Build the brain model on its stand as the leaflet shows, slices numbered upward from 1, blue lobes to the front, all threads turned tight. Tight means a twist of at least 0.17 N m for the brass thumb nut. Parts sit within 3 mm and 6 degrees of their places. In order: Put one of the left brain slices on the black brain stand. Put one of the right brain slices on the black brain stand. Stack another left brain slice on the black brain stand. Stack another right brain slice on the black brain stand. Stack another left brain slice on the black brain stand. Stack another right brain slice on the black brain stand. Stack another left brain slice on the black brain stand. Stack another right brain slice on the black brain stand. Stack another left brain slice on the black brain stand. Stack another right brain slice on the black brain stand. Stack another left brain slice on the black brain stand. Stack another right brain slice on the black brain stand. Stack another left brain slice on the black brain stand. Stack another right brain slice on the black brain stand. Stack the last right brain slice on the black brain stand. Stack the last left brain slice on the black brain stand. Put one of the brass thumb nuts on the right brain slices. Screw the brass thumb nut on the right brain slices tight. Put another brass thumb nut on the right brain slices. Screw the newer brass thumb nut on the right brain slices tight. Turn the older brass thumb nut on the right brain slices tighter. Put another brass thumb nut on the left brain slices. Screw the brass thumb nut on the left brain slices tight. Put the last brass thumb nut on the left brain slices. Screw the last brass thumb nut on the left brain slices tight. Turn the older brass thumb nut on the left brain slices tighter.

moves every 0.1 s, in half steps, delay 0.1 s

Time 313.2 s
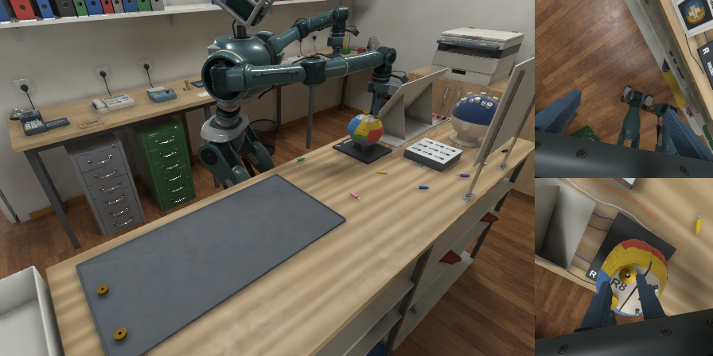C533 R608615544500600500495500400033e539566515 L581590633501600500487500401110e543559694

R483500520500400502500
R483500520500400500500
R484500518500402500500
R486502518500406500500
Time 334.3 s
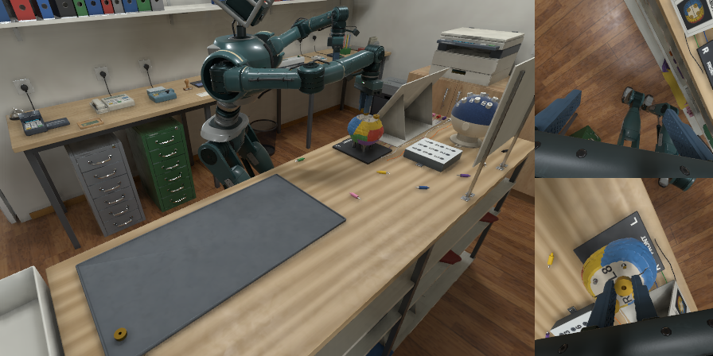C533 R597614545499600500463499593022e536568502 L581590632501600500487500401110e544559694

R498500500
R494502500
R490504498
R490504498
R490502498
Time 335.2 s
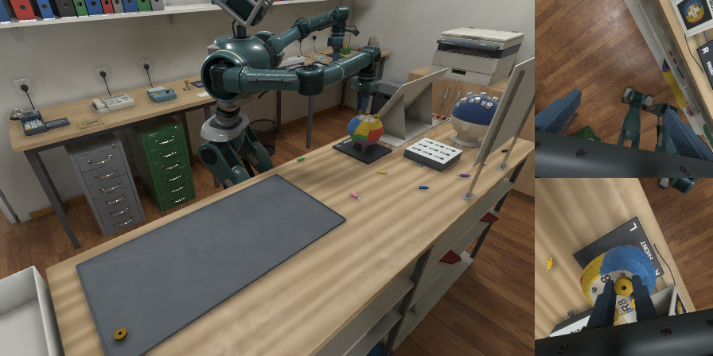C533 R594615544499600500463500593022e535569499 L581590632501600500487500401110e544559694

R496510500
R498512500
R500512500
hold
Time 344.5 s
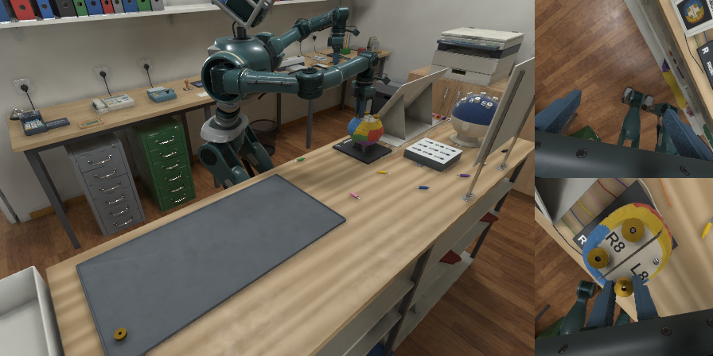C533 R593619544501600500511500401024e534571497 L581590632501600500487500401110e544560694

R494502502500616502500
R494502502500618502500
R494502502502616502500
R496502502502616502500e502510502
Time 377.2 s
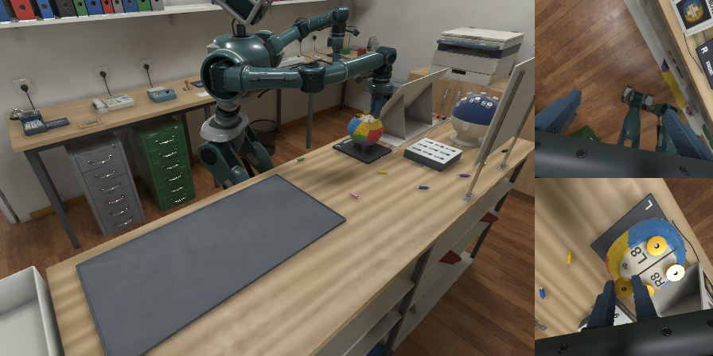C533 R604613534500600499478501598022e536568503 L581590631500600500487500401110e543558693

hold
hold
R496502500
R492504502
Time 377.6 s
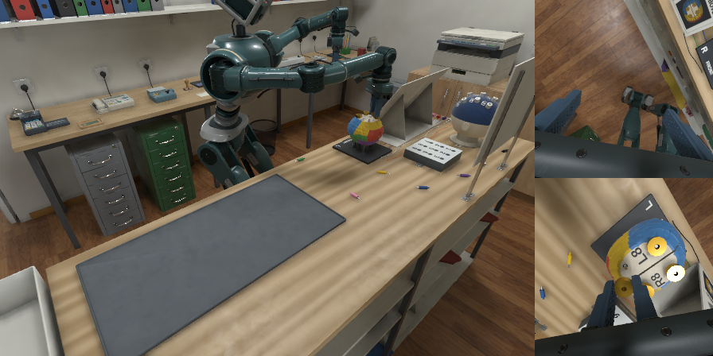C533 R604613534500600500478501598022e536568503 L581590631501600500487500401110e543558693

R490506502
R488506502
R490504502
R492506502
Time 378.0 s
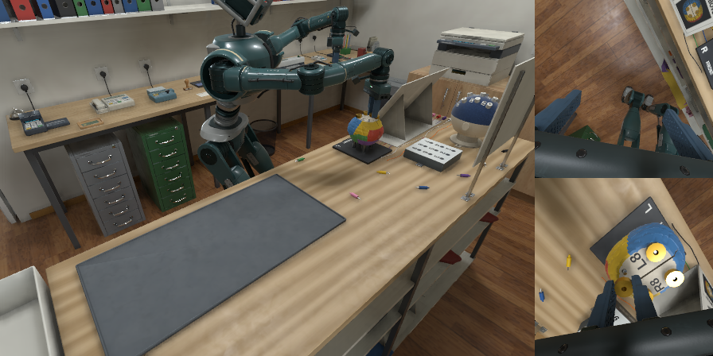C533 R602615534500600499478501598022e536569501 L581590631501600500487500401110e543558693

R492508502
R494510500
R494508500
R498510500
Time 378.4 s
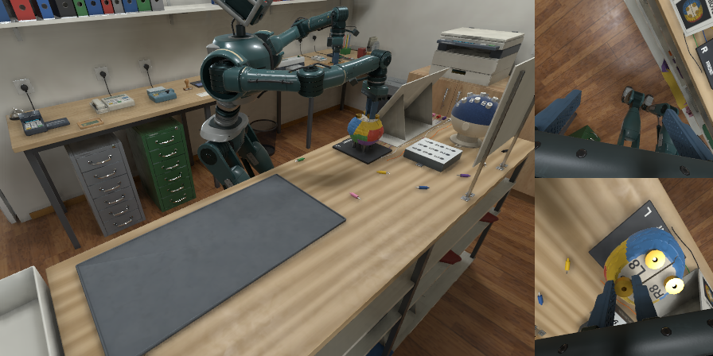C533 R601616534500600499478501598022e535570499 L581590631501600500487500401110e543558693

R500510500
R500510502
hold
hold
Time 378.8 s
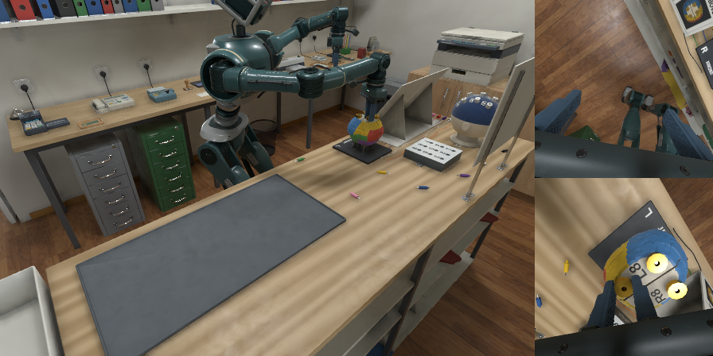C533 R600618534500600499478501598022e535571498 L581590631501600500487500401110e543558693

R500502502500548500500
R500502502502598500500
R500502502502614500500
R500502502500614500500
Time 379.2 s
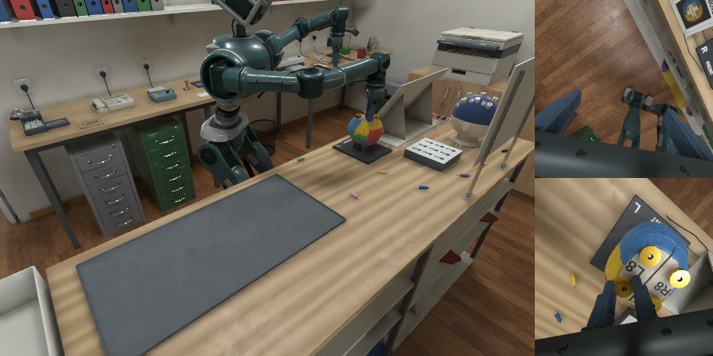C533 R600618534500600499515501599022e535572498 L581590631501600500487500401110e543558693

R500502502500614500500
R500502502500614500500
R500502500500616500500
R500502500500616498500
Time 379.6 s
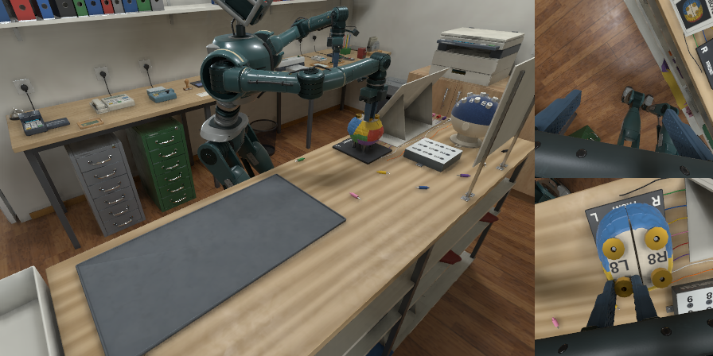C533 R600618534499600500585501552022e535572499 L581590631501600500487500401110e543558693

R500502500500614500500
R498502500500614500500
R498502500500616500500
R498502500500616500500
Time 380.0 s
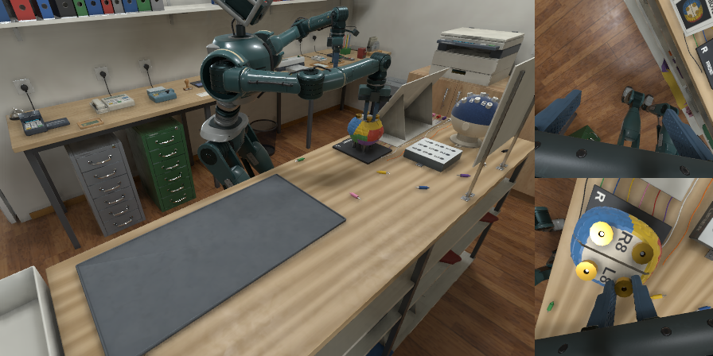C533 R600619535500600500594500467022e535572499 L581590631501600500487500401110e543558693

R498502500500614500500
R498502500500614500500
R498502502500616500500
R496502502500616500500e498512498
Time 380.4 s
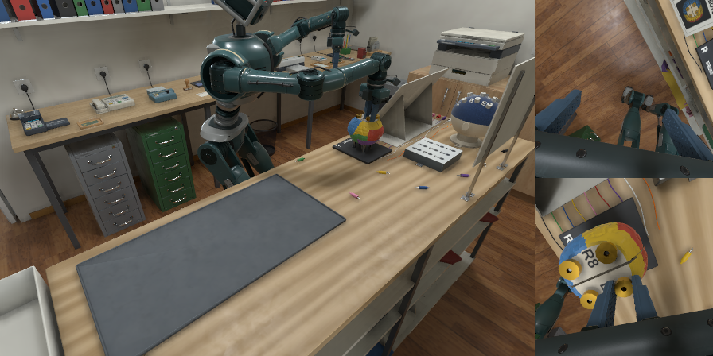C533 R601619534500600500534500406022e535573499 L581590631501600500487500401110e543558693

R496502502500614500500
R496502502500614500500
R496502502500614500500
R498502504502614500500
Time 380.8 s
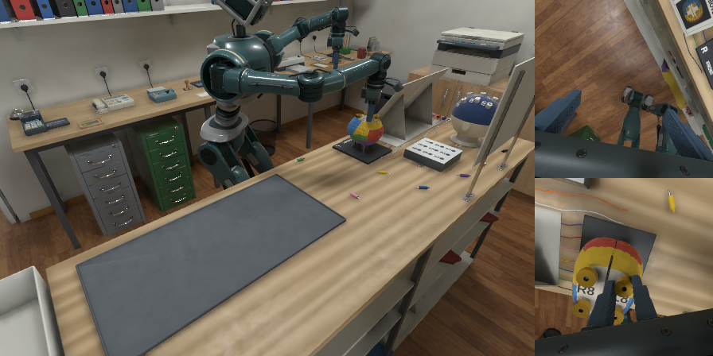C533 R601619534500600500449500414022e535574499 L581590631501600500487500401110e543558693

R498502504502616500500
R498502504502614500500
R498502504502614500500
R498502504502614500500
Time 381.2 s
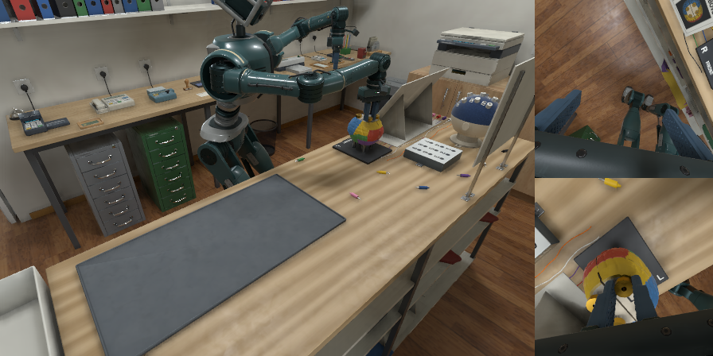C533 R600619534500600500401500485022e535575499 L581590631501600500487500401110e543558693

R500502504500614500500
R500502504500606500500
R500502504502566498500
R500502504502524498500
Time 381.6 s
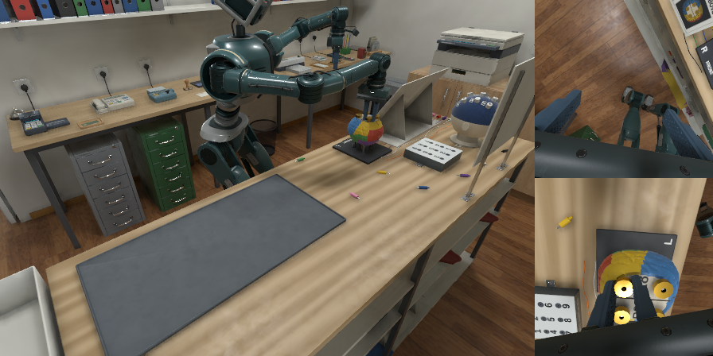C533 R600619534500600499423500564022e535576499 L580590631501600500487500401110e543558693

hold
R500502504500498500500
hold
hold
R500500500500500500500
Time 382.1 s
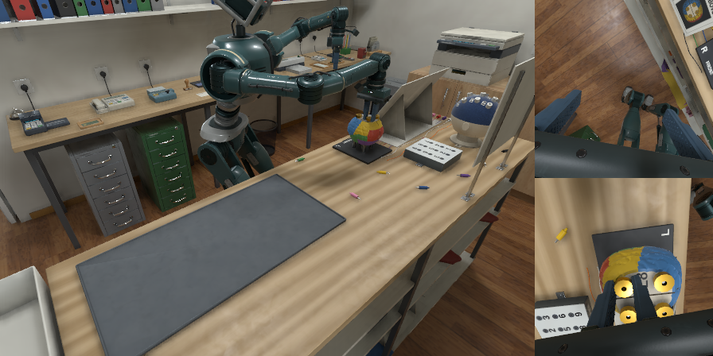C533 R600619534500600500431500572022e535576499 L581590631501600500487500401110e543558693

hold
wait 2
R500500502500448500510
R500502504500398500507
R500502504500384500500
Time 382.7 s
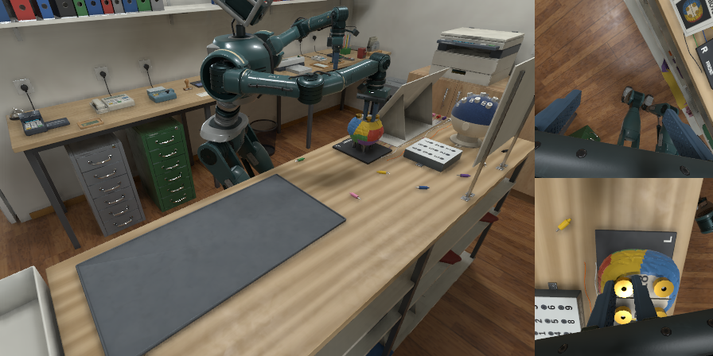C533 R600619534500600500414500551022e535576499 L581590631501600500487500401110e543558693

R500502504500382500500
R498502504500382500500
R498502502500382500500
R500498498500384500500
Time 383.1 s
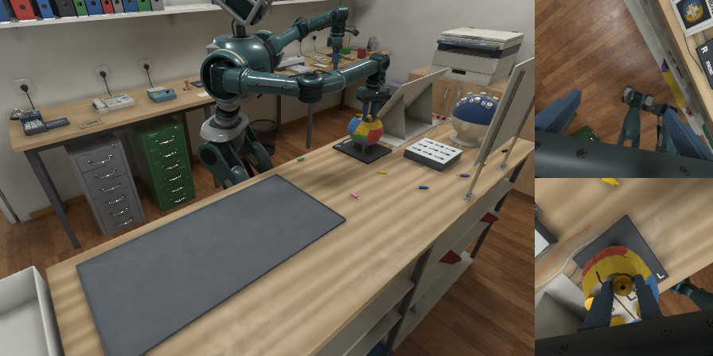C533 R600619535500600500406500465029e535575499 L581590631501600500487500401110e543558693

R502498498500384500500
R502500500500384500500
R500502500500382500500
R498500500500382500500
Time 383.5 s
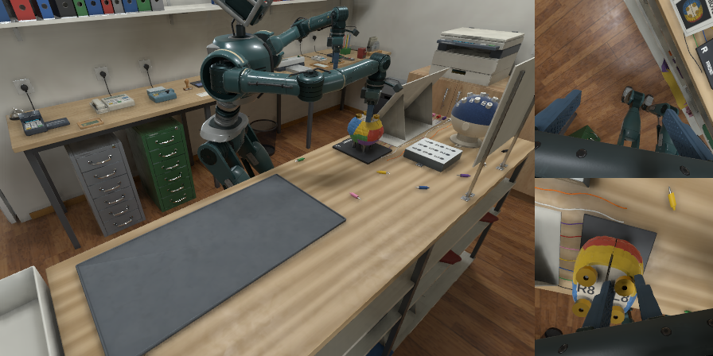C533 R600619535500600501469501405029e535574498 L581590631501600500487500401110e543558693

R500500500500384500500
R500500500500384500500
R500500500500384500500
R500500498500384500500
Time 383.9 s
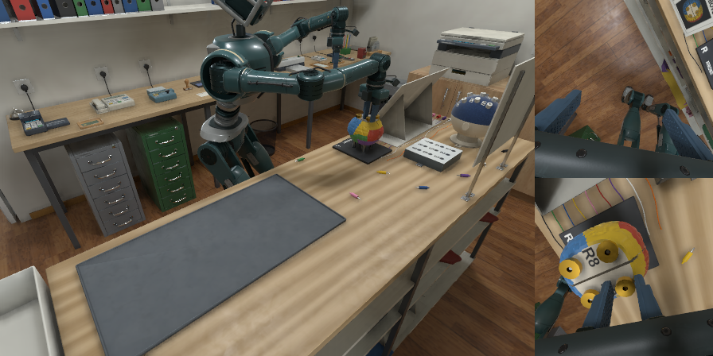C533 R600619535500600501555501416029e535573499 L581590631501600500487500401110e543558693

R500500500500384500500
R500498500500384500500
R500500500500382500500
R500500500500382500500
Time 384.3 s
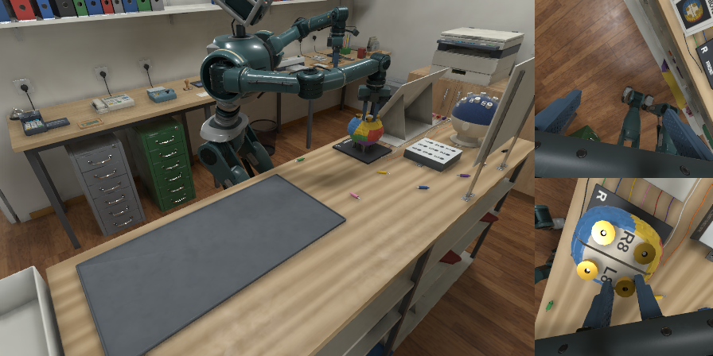C533 R600619535500600500600500490029e535572499 L581590631501600500487500401110e543558693

R500500500500384500500
R500500500500384500500
R500500500500382500500
R500500500500384500500
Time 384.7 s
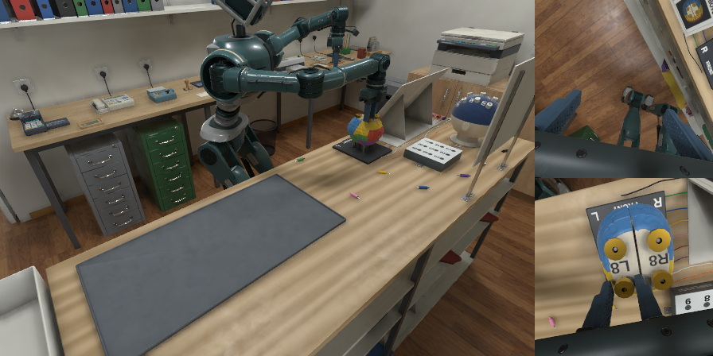C533 R600619535500600500570500572029e535571498 L581590631501600500487500401110e543558693

R500500500500384502500
R500500500498384502500
R500500500500390500500
R500500500500432500500
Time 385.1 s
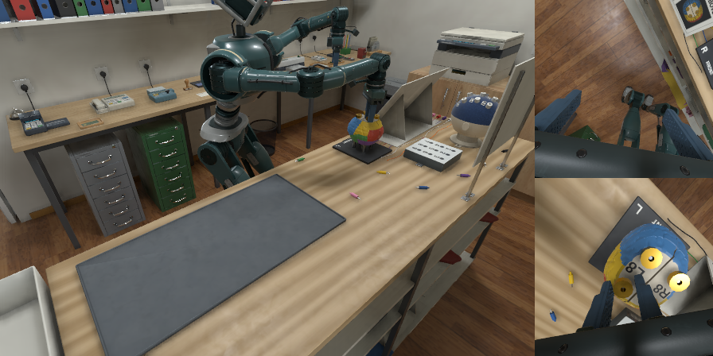C533 R600619535500600500488500599029e535571499 L581590631501600500487500401110e543558693

R500500498500478500500
hold
hold
hold
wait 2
